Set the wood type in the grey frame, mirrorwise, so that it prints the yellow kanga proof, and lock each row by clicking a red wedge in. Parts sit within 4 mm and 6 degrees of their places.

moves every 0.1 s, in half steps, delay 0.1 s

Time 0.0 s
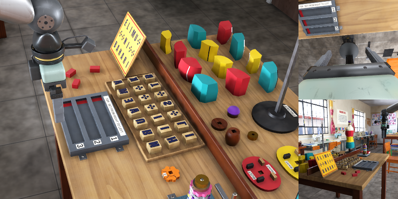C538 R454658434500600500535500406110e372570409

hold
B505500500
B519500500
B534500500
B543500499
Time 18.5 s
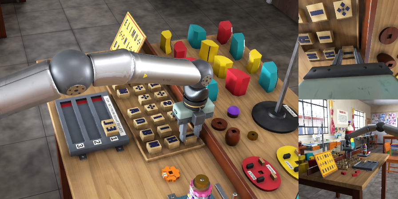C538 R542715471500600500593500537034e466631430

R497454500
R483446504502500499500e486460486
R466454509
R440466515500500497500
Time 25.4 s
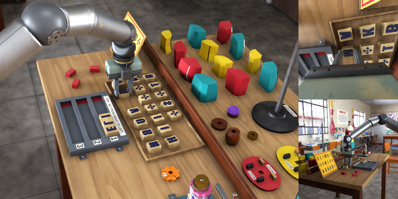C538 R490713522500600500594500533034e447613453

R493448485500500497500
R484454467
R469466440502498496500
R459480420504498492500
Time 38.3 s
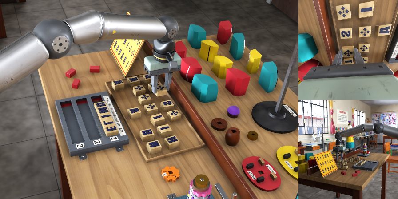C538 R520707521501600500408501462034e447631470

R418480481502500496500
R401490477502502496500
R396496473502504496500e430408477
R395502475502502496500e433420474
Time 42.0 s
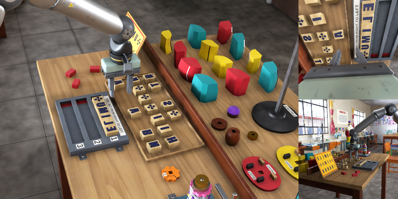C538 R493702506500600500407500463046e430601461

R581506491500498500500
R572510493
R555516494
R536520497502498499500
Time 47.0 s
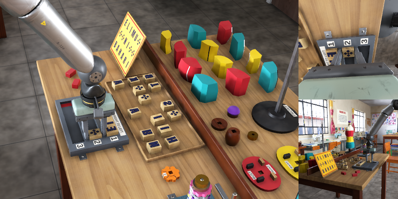C538 R472713468500600500406500465040e419585445

hold
hold
R500478500
R501458502
R513456507
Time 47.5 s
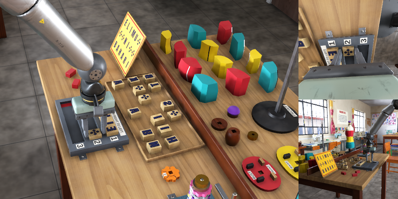C538 R472708468500600500406500465040e416583443

R533466515500498500506
R558476527e526516507
R580486538500496500500
R594496543
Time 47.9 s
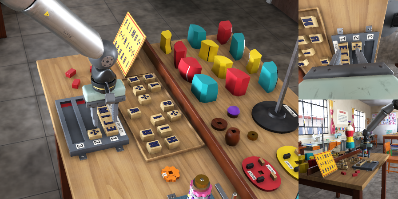C538 R481703473500600500407500464046e418584444

R598500544500496500500
R598500544500496500500
R599500546500496500500
R599502546502496499500
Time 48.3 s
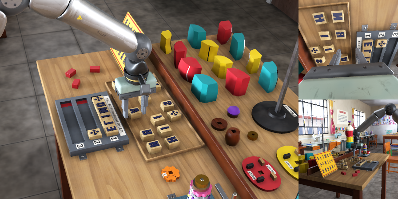C538 R506702484499600500408499461046e435599452

R598502544502496499500
R592504544500496497500
R584510540500496497500
R564516531
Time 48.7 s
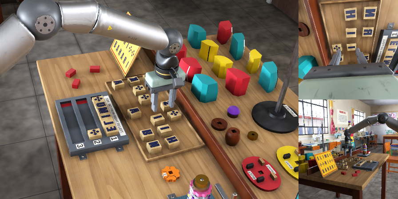C538 R526704493500600499409500458046e448618457

R542520520
R520512509
R505504503
hold
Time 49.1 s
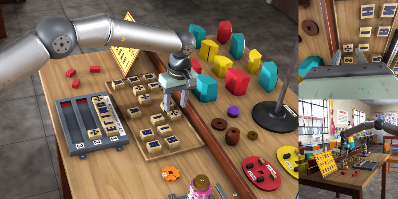C538 R532707496500600500409500458046e453626458

hold
R501522502500498500500
R501544502
R502542499
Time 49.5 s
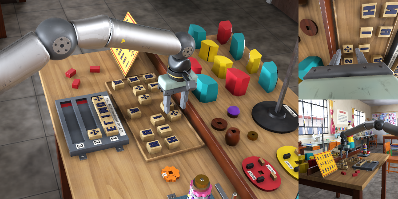C538 R532712496500600500410500457046e453628459

R500524500
R500512500
hold
hold
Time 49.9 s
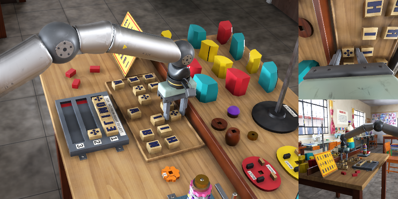C538 R532715496500600500410500457046e454630459

R500498500500500500479
R500500500
hold
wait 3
R500476500
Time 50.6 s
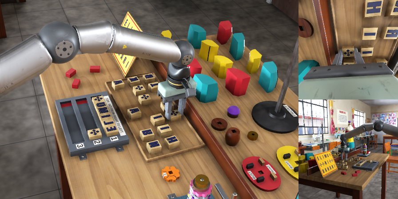C538 R532715496500600500410500457034e454629459

R497454500
R483448495
R466456489500502500500
R441464481500502497500
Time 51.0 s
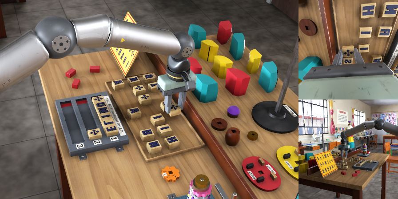C538 R531707496500600500410500457034e452624458

R417478474502504496500
R401490470502504496500
R395498466500504497500
R395500466500504497500
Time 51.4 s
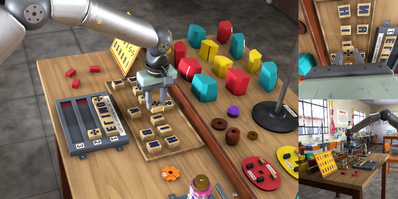C538 R511702490504600502409505460034e434599454

R395500466500504497500
R395500466500504497500
R397502468500504497500
R402504468502504499500
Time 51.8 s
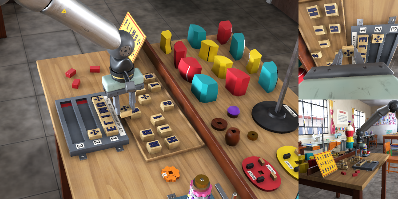C538 R487702482508600502408508462034e418586448

R413508472502504499500
R434514479500502497500
R456518487
R479512494500502500500
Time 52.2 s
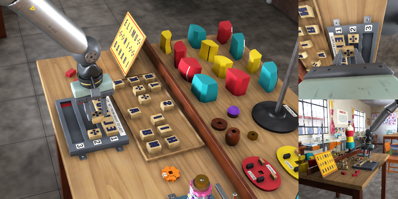C538 R470704477510599503407511465034e410580444

hold
hold
R500518500
R499534498
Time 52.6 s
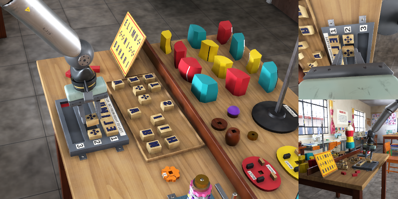C538 R469705476510599503407510465034e409580444

R497530497
R496518495501500502500
R499514496496500511500
R502516496492500519500
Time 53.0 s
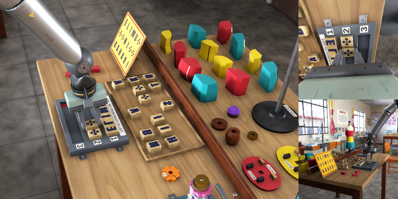C538 R468711476509600503407509465034e414583447

R503518495494500515500
R502508496
R500502497
hold
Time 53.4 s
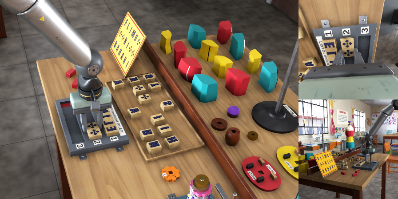C538 R469713476500600500406500465034e417585448

hold
R500502497500500500510
R500502497500500500506e506500495
Re506500495
hold
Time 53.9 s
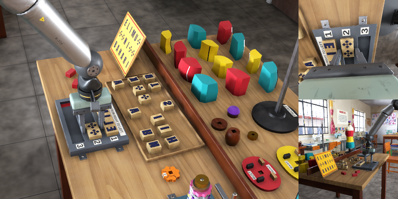C538 R469713475500600500406500465040e418585448

hold
R500500500
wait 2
R501476502
R503454503
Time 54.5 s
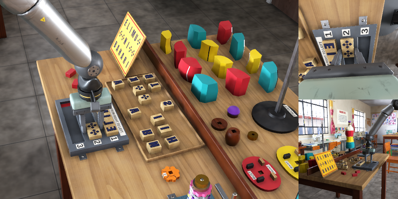C538 R469713475500600500406500465040e418585447

R513454497
R531466490500500500506
R557478482
R578486475
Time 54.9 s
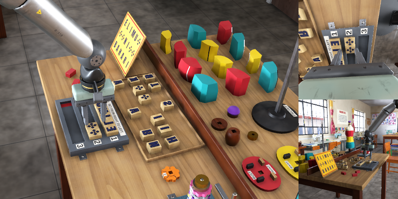C538 R474704474500600500406500465046e417583444

R587494471
R591500470500498500500
R594502470
R594502470
